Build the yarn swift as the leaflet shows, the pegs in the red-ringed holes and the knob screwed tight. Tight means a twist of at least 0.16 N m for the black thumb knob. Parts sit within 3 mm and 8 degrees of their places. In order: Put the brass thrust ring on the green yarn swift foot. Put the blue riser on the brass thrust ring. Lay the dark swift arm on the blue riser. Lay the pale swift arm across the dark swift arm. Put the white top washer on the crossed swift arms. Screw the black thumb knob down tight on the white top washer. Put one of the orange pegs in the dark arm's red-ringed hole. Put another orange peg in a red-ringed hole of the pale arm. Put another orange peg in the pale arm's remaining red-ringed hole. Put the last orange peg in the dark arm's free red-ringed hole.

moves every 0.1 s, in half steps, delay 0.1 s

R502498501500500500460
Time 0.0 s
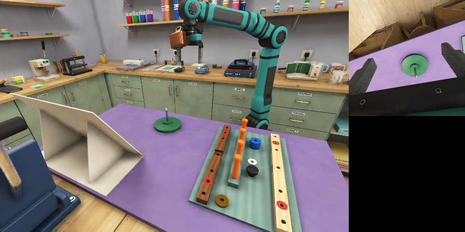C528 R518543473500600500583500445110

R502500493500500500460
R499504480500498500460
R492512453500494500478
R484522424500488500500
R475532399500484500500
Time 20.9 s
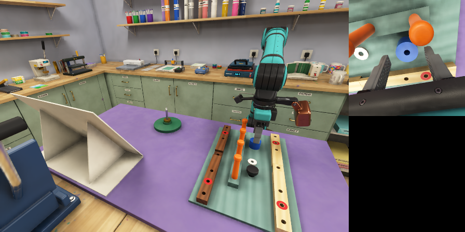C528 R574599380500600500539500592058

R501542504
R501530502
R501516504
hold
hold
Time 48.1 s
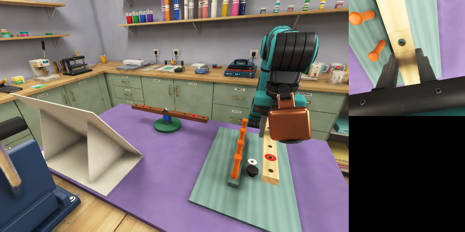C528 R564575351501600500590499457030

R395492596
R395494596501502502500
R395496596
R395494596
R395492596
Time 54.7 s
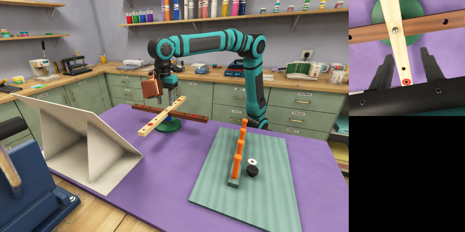C528 R488577419500600500593500464045

R605492419500454500507
R605498421500454500500
R600500424500452500500
R597500427499452498500
R593500430499452498500
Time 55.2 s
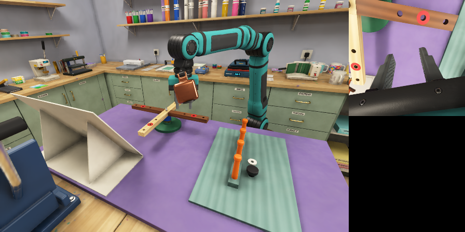C528 R509576403499600501600501496042

R589500431498452499500
R587502431498452499500
R586500434498452499500
R586500434500452500500
R586498434500452500500
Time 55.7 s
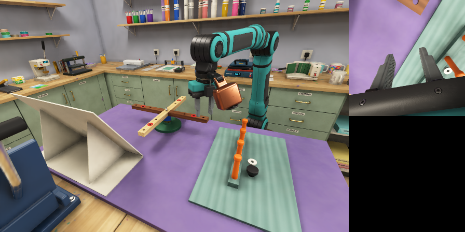C528 R527576388500600500595500531042

R588500433500452500500
R587500431499452498500
R589500431499452498500
R593500428499452498500
R596502425498452499500
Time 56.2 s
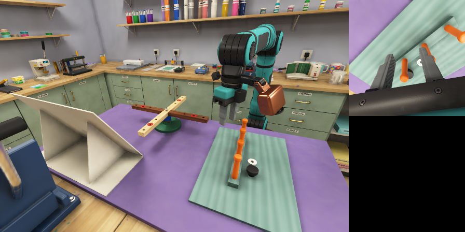C528 R545577373500600501578500563042

R596510425498452501500
R584532434500456500500
R565558450500462500500
R540588471499466498500
R520602489499470498500
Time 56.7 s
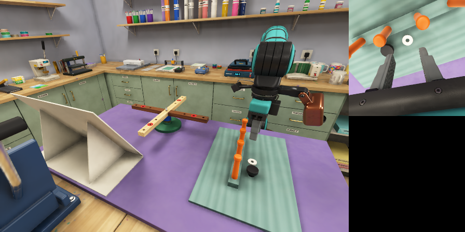C528 R562583359499600501554500584042

R506590498499478498500
R502566501
R501534502498494501500
hold
hold
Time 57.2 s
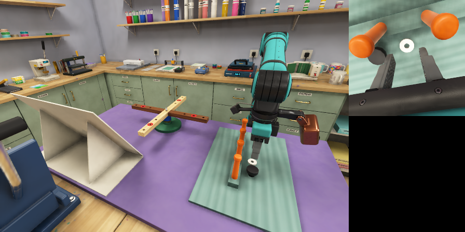C528 R564599358500600500543500590042

hold
hold
R501498502
hold
R499498502
R497498503
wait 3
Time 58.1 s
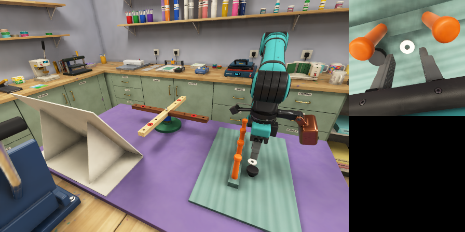C528 R563599358500600500543500591042

R501510504
R501524504
R501540502
R501546502
R501542502
R501530502
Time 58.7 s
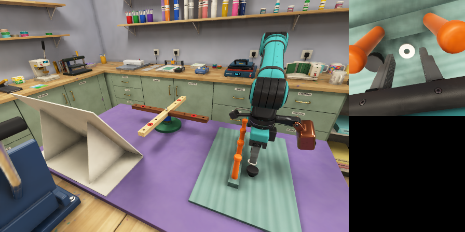C528 R563605358500600500543500591042

R501516502
hold
hold
R501498502500500500476
hold
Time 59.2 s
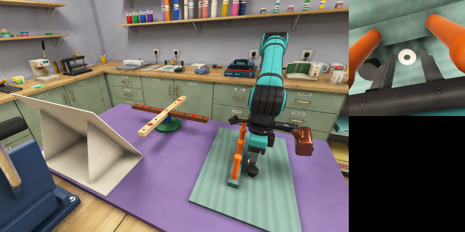C528 R563609358500600500543500591042

hold
hold
R501496502
R501486502
R501474502
R501452502
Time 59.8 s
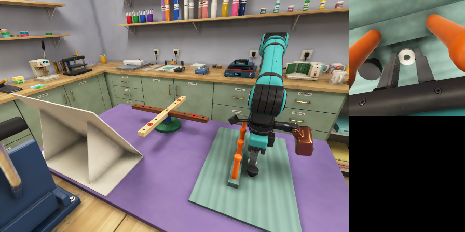C528 R563608358500600500543500591026

R501438502
R501436502
R501448502
R501468502
hold
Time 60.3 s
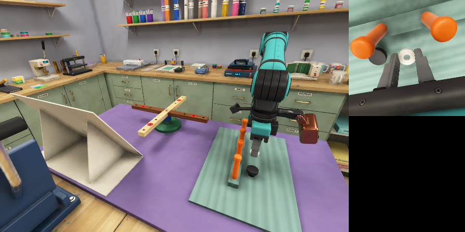C528 R564598359500600500543500591026

hold
hold
R501484502
R501466502500502500500
R501432502500504500500
R497406505500506500500
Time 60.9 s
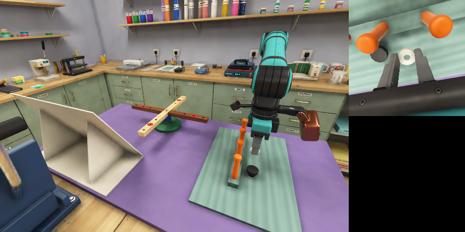C528 R563595358500600500543500590026

R486396516500508500500
R469404531500510500500
R444432554500510500500
R420460575500512500500
R406482591500512500500
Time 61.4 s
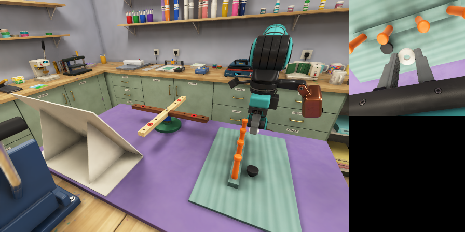C528 R559576362500600500548500588026

R397490597500514500500
R396492600501516502500
R396494600501516502500
R395496598502516501500
R395496598502516501500
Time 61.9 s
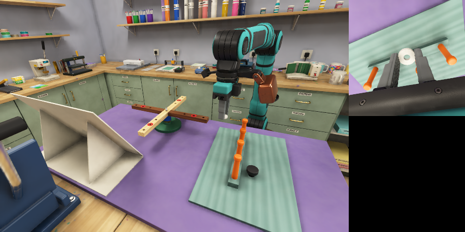C528 R539574382500600500557500582026

R395494598502516501500
R398494599501516502500
R398494599501516502500
R397496597501516502500
R395496598501514502500
